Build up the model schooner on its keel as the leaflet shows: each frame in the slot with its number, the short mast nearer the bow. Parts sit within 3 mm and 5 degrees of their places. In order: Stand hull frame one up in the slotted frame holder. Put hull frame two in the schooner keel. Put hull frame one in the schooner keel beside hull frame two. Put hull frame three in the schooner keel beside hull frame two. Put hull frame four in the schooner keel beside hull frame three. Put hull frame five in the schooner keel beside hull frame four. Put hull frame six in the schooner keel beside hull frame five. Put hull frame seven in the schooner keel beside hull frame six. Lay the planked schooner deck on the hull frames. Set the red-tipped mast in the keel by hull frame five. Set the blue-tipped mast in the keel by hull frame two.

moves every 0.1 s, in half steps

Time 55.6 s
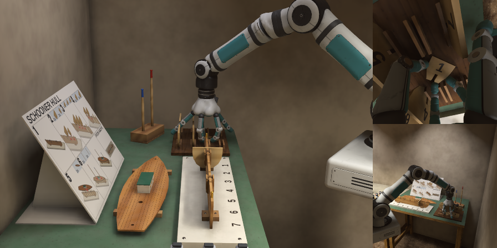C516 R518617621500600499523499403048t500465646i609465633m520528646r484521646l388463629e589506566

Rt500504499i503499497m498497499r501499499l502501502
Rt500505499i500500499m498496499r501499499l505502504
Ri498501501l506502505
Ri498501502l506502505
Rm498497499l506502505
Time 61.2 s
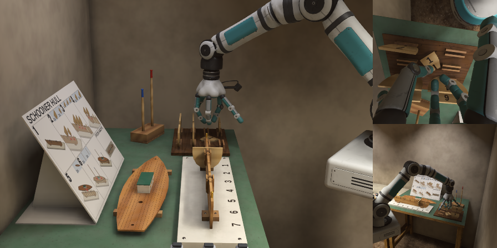C516 R522600620499600500425499434022t500481647i612464630m511515647r489515647l387463630e596498562

R507498499500536500500
R507498499500538500500
R507498499500538500500
R507498499500538500500
R507498499500536500500
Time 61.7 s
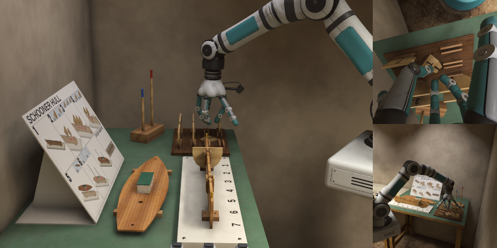C516 R523600620499600500407500464022t500481647i612464630m511515647r489515647l387463630e597497561

R507498499500536500500
R507498499500538500500
R507498499500538500500
R507498499500538500500
R507498499500536500500
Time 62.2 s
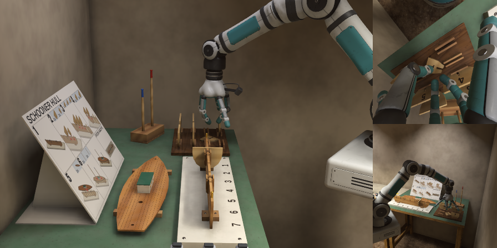C516 R525600620500600500400500498022t500481647i612464630m511515647r489515647l387463630e597496561

R507498499500536500500
R506502501500532500500
R506506501500524500500
R504506500500514500500
R503502499
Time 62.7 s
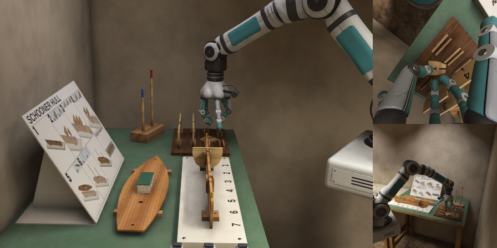C516 R526602620500600500403500523022t500481647i612464630m511515647r489515647l387463630e598496561

hold
hold
R503516499
R503536499
R503548499
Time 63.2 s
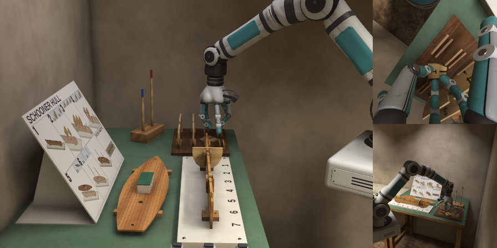C516 R526607620500600500403500523022t500481647i612464630m511515647r489515647l387463630e596497562

R503546499499500502500
R503536499
R502526501
R502518501
R502512501
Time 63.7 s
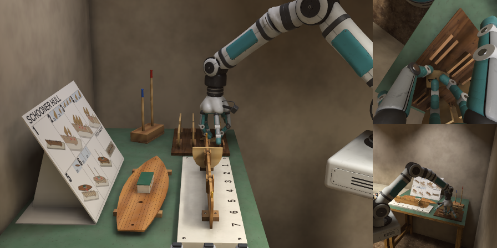C516 R526615620500600500403500523022t500481647i612464630m511515647r489515647l387463630e594500564

R503506499
hold
hold
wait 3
R506502501500502500500
R510502498500504500500m501501500
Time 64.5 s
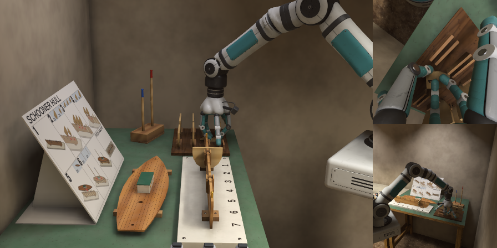C516 R526616619499600500403499524021t500481647i612464630m511515646r489515646l387463630e594500564

R512502497500506500500
R512500499500506500500
R512500499498506499500
R512500499
R512500499500504500500r499501501
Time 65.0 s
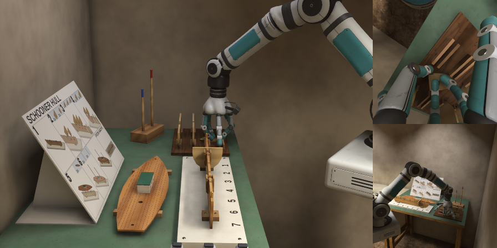C516 R528616619499600500404500529022t500481647i612464630m511516646r490515646l387463630e595499564

R512500499500506500500r498501501
R510500498500506500500
R510502498500506500500
R510502498501506498500
hold
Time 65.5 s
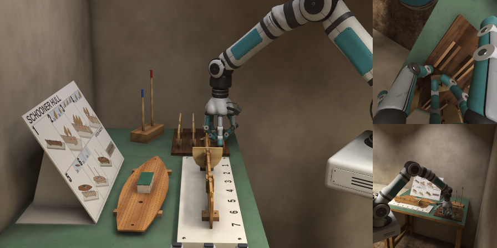C516 R530616619499600500406499533022t500481647i612464630m511516646r489515646l387463630e596498563

R507500499498504499500m500500501
R508500497498506499500
R507502499
hold
hold
Rm499500500
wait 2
Rm499501500
R503488499m500501500
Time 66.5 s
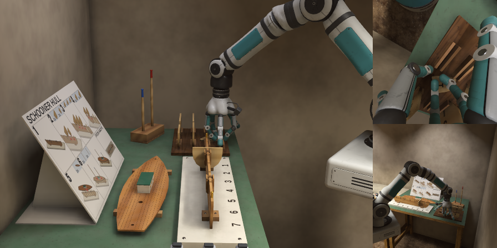C516 R531616618500600500407500536021t500481647i612464630m511515647r489515646l387463630e597498563

R503462499m500501499r498502502
R502434501501502503500r499501501
R499416502500504504500r501500500
R495412502498506508500r501499499
R485416504497510516500m500500501
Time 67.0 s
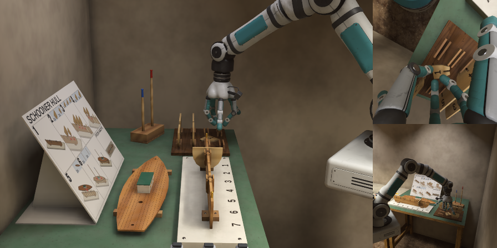C516 R530600618497600500408497539023t500481647i612464630m511516646r488516647l387463630e602492559

R479426508499516522500
R476442509498518523500
R475460506497518525500
R475472506499520526500
R477480507499520526500
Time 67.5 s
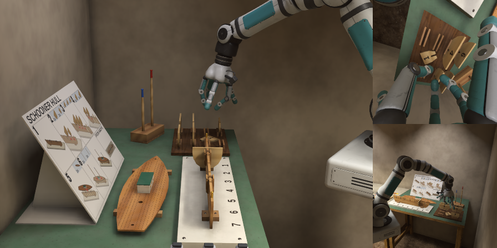C516 R523586620476597501418479553022t500481647i612464630m511516647r489516647l387463630e608488556

R477484507498518528500
R475490506498518528500
R476494504497520525500
R476496504497520525500
R475498506499518526500
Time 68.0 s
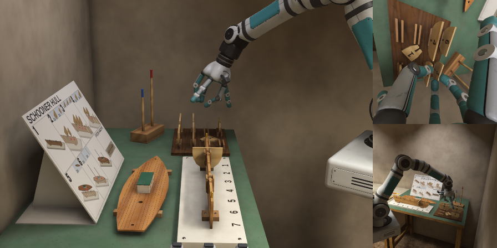C516 R515584622454589505436463567022t500481647i612464630m511516647r489516647l387463630e611486554

R475498506499518526500
R475500506499518526500
R475500506498520528500
R475500506498520528500
R476500504499518526500
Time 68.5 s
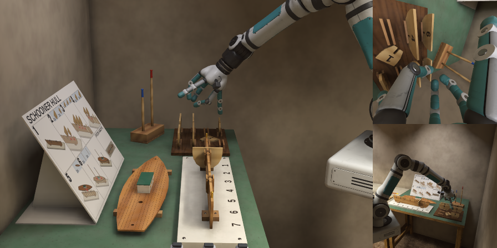C516 R507583624436575514459451577022t500481647i612464630m511516647r489516647l387463630e611486554

R476500504499518526500
R476500504497518525500
R476502504498518523500
R478504505499516522500
R483514503498514519500
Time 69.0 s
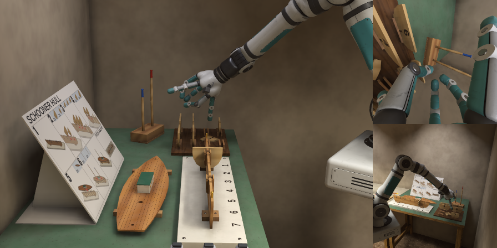C516 R500584626424561524483446582022t500481647i612464630m511516647r489516647l387463630e609487555

R485524504499512517500
R488532503500510515500
R494540504500508509500
R499534502500504504500
hold
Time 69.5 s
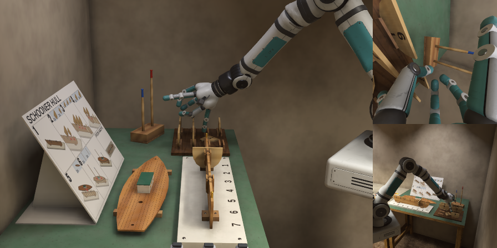C516 R497593626421554530495446584022t500481647i612464630m511516647r489516647l387463629e603491558

R502500501
hold
hold
hold
R503506499
R503516499
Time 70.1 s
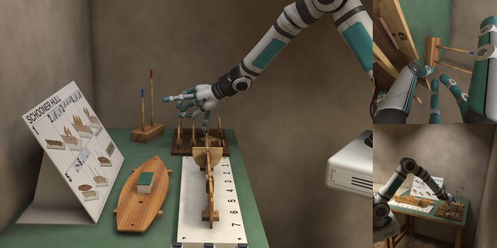C516 R497595626421553530495445584022t500481647i612464630m511516647r489516647l387463629e603492559

R506516501
R512510503
R519504502
R522500501
R522498501l499500499
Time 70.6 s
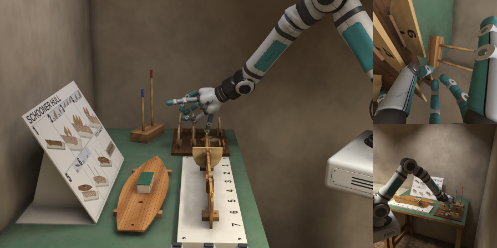C516 R500597627421553530495445584022t500481647i612464630m511516647r489516647l388464630e603492560

R522498501
R522498501
R522498499
R521498498
R521498498
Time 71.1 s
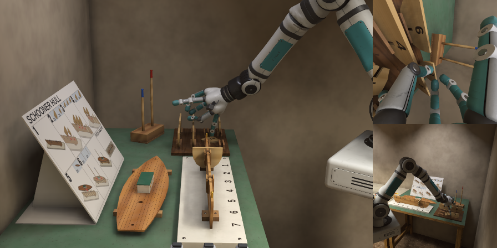C516 R505597627420553530495445584022t500481647i612464630m511516647r489516647l388464630e606490559

R519498498
R516496499
R505486498
R494478495
R480480482
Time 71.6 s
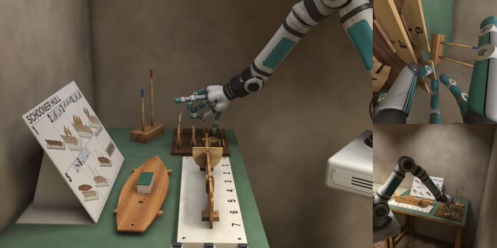C516 R506594626420553530495445584022t500481647i612464630m511516647r489516647l388464630e608489558

R468490470
R460496462
R460498462
R464498464
R470498469
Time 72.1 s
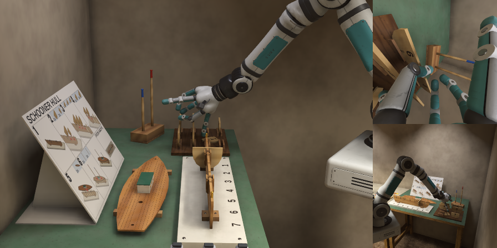C516 R495594616421553530495445584022t500481647i612464630m511516647r489516647l388464630e604489554

R484498482
R496498494
hold
hold
R503504493
R502508486
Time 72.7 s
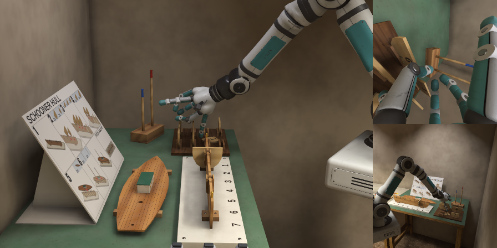C516 R494594614421553530495446584022t500481647i612464630m511516647r489516647l388464630e603489553

R504512486
R504514495
R507510503
R508502506
R509498509
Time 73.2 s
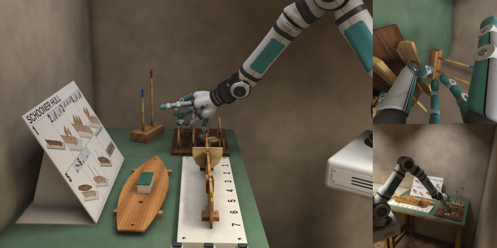C516 R495597613421553530495445584022t500481647i612464630m511516647r489516647l389464631e602490553

R508498512
R508498517
R509498515l498499498
R509498513l498499497
R511498514l498499498
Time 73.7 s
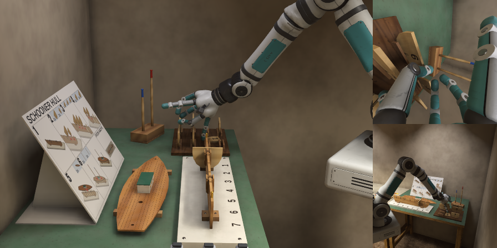C516 R496597617421553530495446584022t500481647i612464630m511516647r489516647l388464630e602490555

R512498512
R513498510l497499497
R515498507l498499498
R516498508l501500500
R515498505
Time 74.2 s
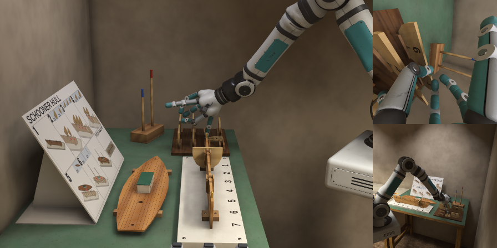C516 R499597619421553530495446584022t500481647i612464630m511516647r489516647l388464630e604490556

R514500502l498499498
R509498500l498500498
hold
Rl497499497
hold
